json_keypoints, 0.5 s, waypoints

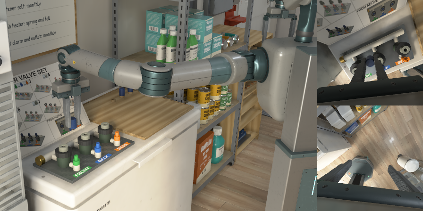R 503 -140 1162, 0 0 -100, 0 -100 0, 128. L 94 872 987, 0 0 -100, 45 -89 0, 27. Base. Camera -1382 915 1691, 89 -22 -40, -23 -97 4
{"right": {"points": [503.5, -140.1, 1282.0, 503.4, -66.1, 1162.0, 503.2, -214.1, 1162.1]}, "left": {"points": [93.8, 871.9, 1107.1, 104.7, 850.9, 987.1, 83.6, 892.8, 987.0]}, "base": [0.0, 0.0, 0.000]}

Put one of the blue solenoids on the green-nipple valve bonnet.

{"right": {"points": [503.9, -140.0, 1281.9, 503.6, -66.0, 1161.9, 503.5, -214.0, 1161.9]}, "left": {"points": [8.8, 908.9, 1107.4, 22.9, 893.9, 987.3, -6.3, 924.9, 987.5]}, "base": [0.1, -0.1, 0.000]}
